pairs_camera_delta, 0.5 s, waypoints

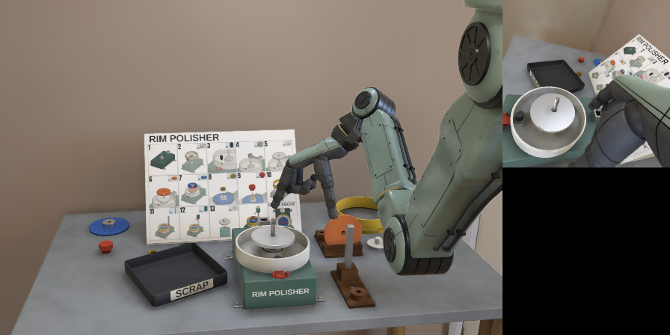R 113 86 1207, -10 99 14, -91 -15 39, 81, tips 19 -13 148, 20 122 150, 8 52 89, -13 48 80. Base. Camera 643, 1 -94 -34

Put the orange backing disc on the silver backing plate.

position x=+57 y=-7 z=+42 rotation rx=+27.9 ry=-12.5 rz=-13.2 grip=+1 thumb thumb_x=+0 thumb_y=+1 thumb_z=+0 index index_x=+0 index_y=+2 index_z=-1 middle middle_x=+0 middle_y=+0 middle_z=+0 ring ring_x=+0 ring_y=+1 ring_z=-1
